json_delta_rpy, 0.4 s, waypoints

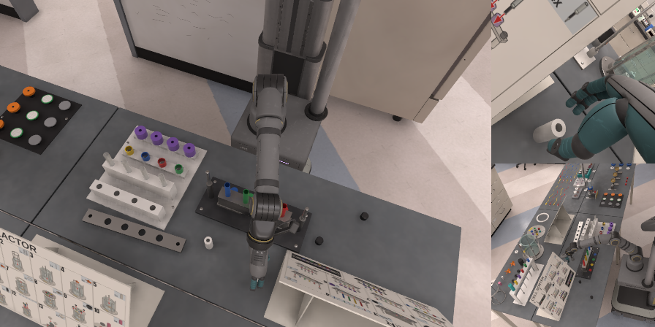R 619 176 66, 0 0 -100, 98 18 0, 45, tips 13 10 104, 20 68 105, 5 68 106. Base. Camera 830 205 990, -47 -17 -86, -38 93 2

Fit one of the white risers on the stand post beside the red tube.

{"arm": {"position": {"x": -1.9, "y": -0.8, "z": -22.0}, "rotation": {"roll": 0.2, "pitch": 0.0, "yaw": 0.4}, "grip": 0.42, "thumb": {"thumb_x": 0.0, "thumb_y": 5.0, "thumb_z": 0.0}, "index": {"index_x": 0.0, "index_y": -5.0, "index_z": 0.0}, "middle": {"middle_x": 0.0, "middle_y": -6.0, "middle_z": 0.0}}, "base": {"forward": 0.0, "left": 1.1, "turn_left": 0.0}}
